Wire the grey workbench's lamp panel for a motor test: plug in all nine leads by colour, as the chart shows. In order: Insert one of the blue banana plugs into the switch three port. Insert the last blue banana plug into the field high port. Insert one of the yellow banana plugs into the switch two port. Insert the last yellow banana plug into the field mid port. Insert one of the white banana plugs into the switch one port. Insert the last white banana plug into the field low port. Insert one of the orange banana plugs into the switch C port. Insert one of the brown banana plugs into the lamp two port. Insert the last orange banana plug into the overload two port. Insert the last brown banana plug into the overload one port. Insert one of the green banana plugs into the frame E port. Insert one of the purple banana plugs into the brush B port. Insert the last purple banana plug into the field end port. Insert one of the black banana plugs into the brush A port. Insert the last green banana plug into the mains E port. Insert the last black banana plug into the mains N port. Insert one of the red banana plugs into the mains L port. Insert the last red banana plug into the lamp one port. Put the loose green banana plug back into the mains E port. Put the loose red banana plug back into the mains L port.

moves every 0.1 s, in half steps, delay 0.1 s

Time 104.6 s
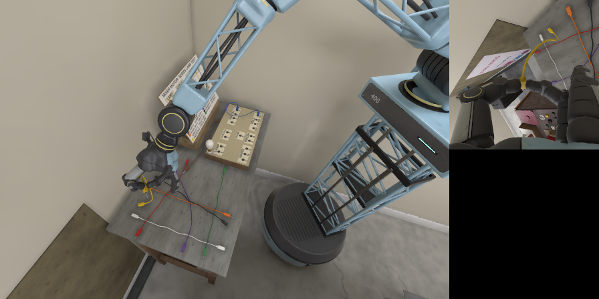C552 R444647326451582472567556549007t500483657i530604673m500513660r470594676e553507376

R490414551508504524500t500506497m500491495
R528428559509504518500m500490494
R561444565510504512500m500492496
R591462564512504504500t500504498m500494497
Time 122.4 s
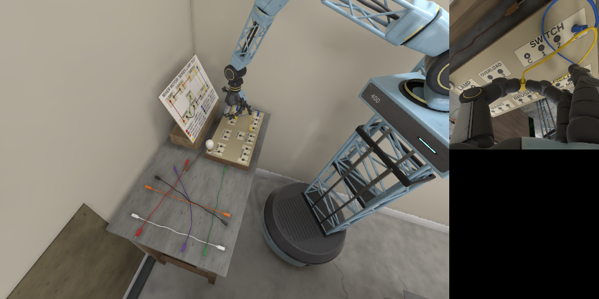C552 R530703470502600500579498561007t500482658i530595677m500512660r470595677e563525440

R509468536541506534500t500508496m500487493
R510472539541504534500
R510476543542504532500e494494486
R508482542543502531500e476516472
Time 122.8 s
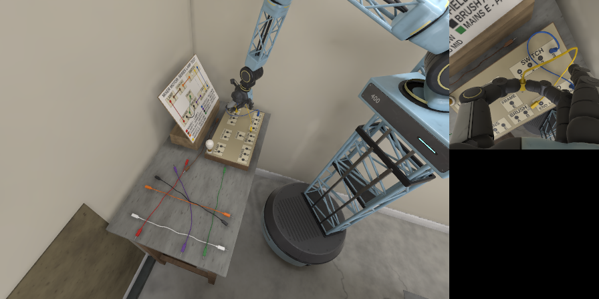C552 R531696479478594527581502558006t500482658i530595677m500511659r470595677e565519438

R507490539544502529500e465538467
R508502538547502526500e454568463
R508514538550502525500
R504528531552500522500e447618467
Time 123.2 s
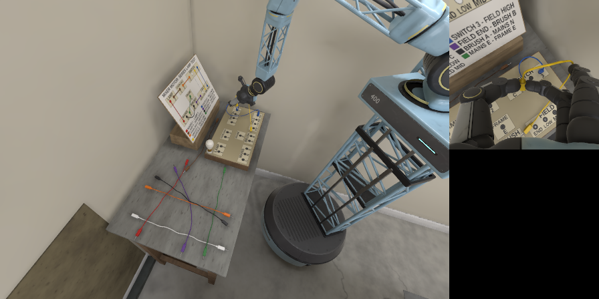C552 R532693488461576553581501558006t500482658i530595677m500511659r470595677e557529432

R505540525551500519500e462634487
R505548516546500516500e471636492
R505550512537500512500
R502548505525500508500
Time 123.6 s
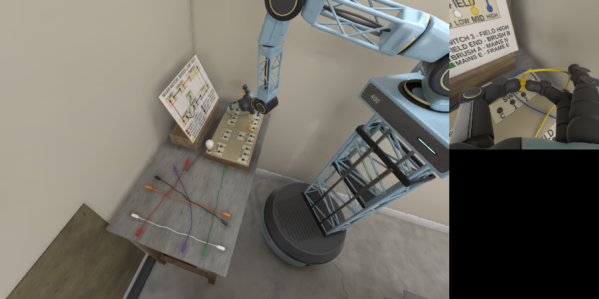C552 R532700493452550572581494558006t500482658i530595677m500511659r470595677e551554429

R500542500513500505500
R500532500505500503500m500489494
R500520500t500507497i500499500m500490495
R500510500502500501500t500504498m500494497r500499500
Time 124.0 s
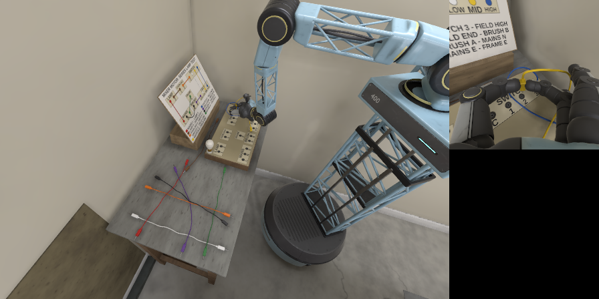C552 R532707494451542576581491557006t500482658i530595677m500511659r470595677e550564428

hold
hold
hold
hold
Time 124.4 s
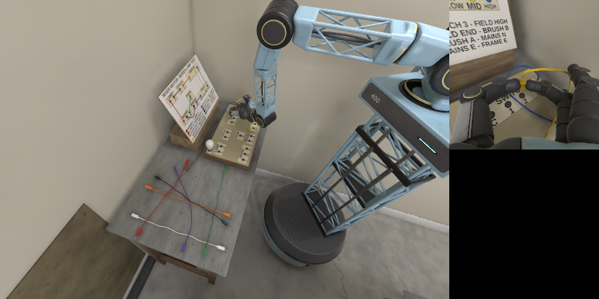C552 R532708494451542576582491557007t500482658i530594677m500512660r470593677e550565428

R501508498498500499500
R504516497
R503520499498500499500
R500520500
R499516502
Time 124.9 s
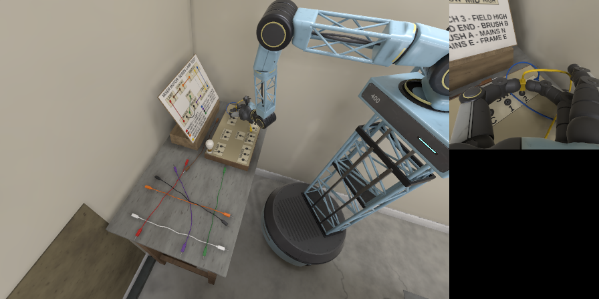C552 R533711493451543576581491557007t500482658i530594677m500512660r470594677e550568428

R501514503
R501512503
R500510500
hold
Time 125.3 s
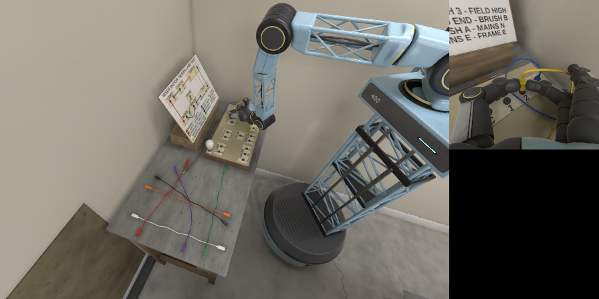C552 R533714494451543576581491557007t500482658i530594677m500512660r470594677e551571429

hold
Rt500505498i500501500m500492496r500501499
Rm500493497
Rm500492496
Rt500506497m500491495r500501500
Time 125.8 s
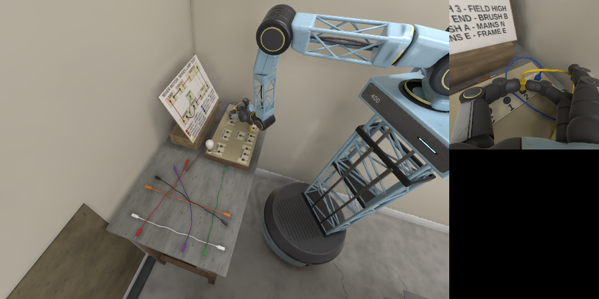C552 R533714494451543576581491557007t500482658i530595676m500512660r470594676e551571429

Rt500507497m500489495
Rt500508496m500488494
R500500500498500499500m500489494
R500500500489500495500t500506497i500499500m500490495r500499500
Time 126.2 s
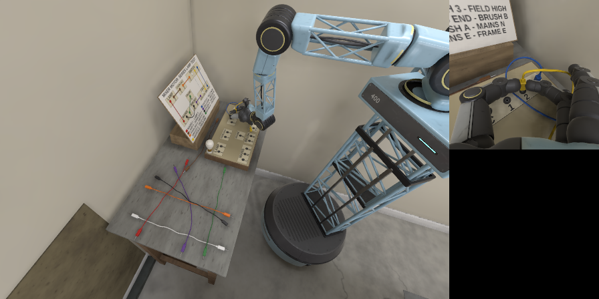C552 R533714494451543576581491557006t500482658i530595676m500512660r470595676e551570429

R500500500481502488500t500504498m500493497
R502500501469504482500
R502500501461504476500
R501500503455504473500
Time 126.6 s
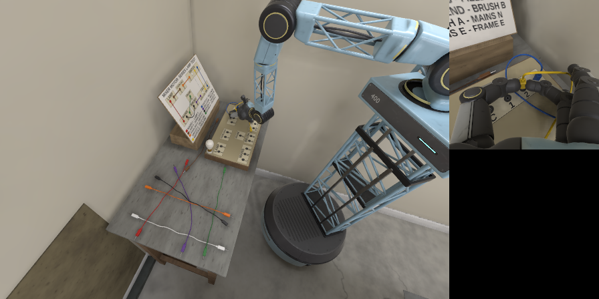C552 R533715494459562567582492557007t500482658i530594677m500512660r470594676e553558434

R502500501454504472500t500506498i500501500m500491496
R502498501452504471500t500506497m500490495
R502498501453504469500t500507497m500489494
R501498503455504470500t500508496m500487493
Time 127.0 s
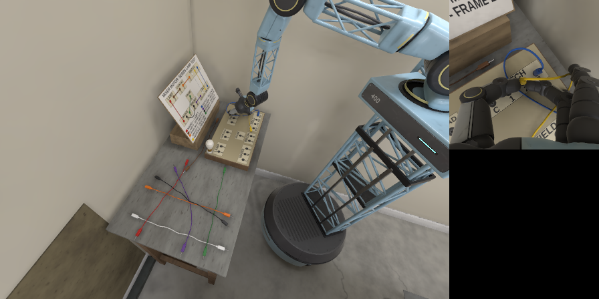C552 R534716494476586546582493557006t500482658i530595676m500512660r470594676e559543441

R499498502455504473500t500509496m500486493
R501500503455504473500
R502502501457502474500
R500504500463502477500m500486492
